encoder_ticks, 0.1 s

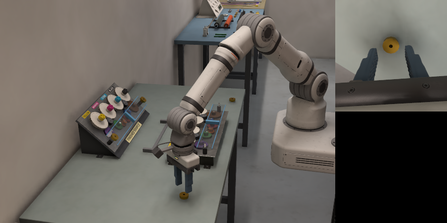R joints -55 45 86 0 49 4, 415 498 50, 0 0 -100, 77 -63 0, 42. Torso joints 503. Base. Camera 105 1619 823, 28 -87 -41, -96 -29 -3
1427,2559,3031,2046,2604,2093,42,503,0,0,2048

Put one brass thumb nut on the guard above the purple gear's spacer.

1427,2561,3034,2048,2597,2082,42,503,0,0,2048
